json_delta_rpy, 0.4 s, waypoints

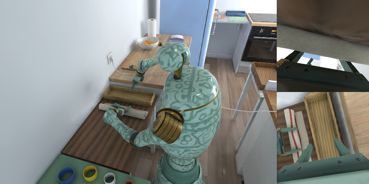R 446 -325 951, 39 0 -92, -1 -100 0, 72. L 496 -176 848, -2 -95 -32, 100 -2 0, 109. Base. Camera -6 738 1754, 29 -74 -60, -94 -33 -5

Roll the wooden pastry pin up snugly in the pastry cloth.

{"right": {"position": {"x": 0.4, "y": 0.0, "z": 0.0}}, "left": {"position": {"x": -0.3, "y": -45.2, "z": -5.4}, "rotation": {"roll": 0.3, "pitch": -0.1, "yaw": 0.2}}}
